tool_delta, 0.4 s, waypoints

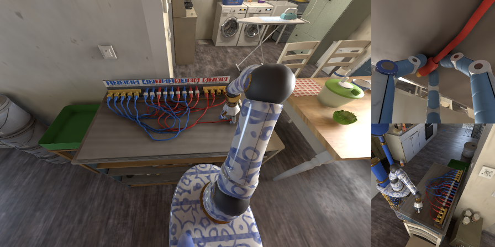R 286 620 501, 22 98 4, -17 0 99, 22, tips 0 -19 146, 17 11 145, -15 9 146. Base. Head -4 53. Camera 651, 0 80 60, 100 0 0

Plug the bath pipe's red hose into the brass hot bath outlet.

R498499505501499500520t500542467i457474456m544474453 B500499500 E500499
